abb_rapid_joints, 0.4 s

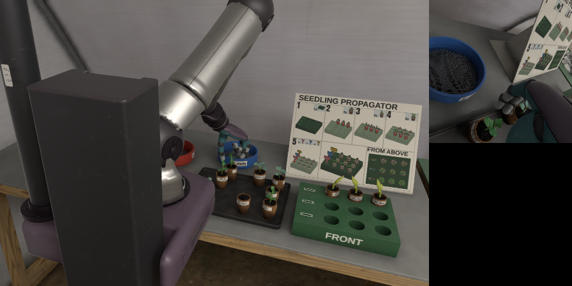R joints 24 53 37 107 80 -53 -51, 555 -41 97, 0 0 -100, 65 -76 0, 53, tips 14 13 124, 24 80 126, 6 81 126, -10 40 66, -21 39 60. Torso joints 755. Base. Camera -483 -274 662, 86 25 -44, 29 -96 3
MoveAbsJ [24.4,53.0,37.0,107.2,79.9,-52.9,-50.6], vmax, fine, tool0;
g_MoveTo 52.5;
Set_thumb [14.5,13.0,124.4];
Set_index [23.6,80.3,125.6];
Set_middle [5.9,80.7,125.5];
Set_ring [-9.6,39.9,65.9];
Set_little [-21.2,39.4,59.8];
Set_torso [754.9];
Set_base [0.0,0.0,0.0];

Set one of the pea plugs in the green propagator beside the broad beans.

MoveAbsJ [22.3,58.8,33.9,105.6,74.0,-52.6,-45.0], vmax, fine, tool0;
g_MoveTo 43.4;
Set_thumb [15.4,18.0,124.4];
Set_index [23.6,75.3,125.6];
Set_middle [5.9,75.7,125.5];
Set_ring [-9.6,39.9,65.8];
Set_little [-21.1,39.4,59.9];
Set_base [-0.1,0.0,0.0];
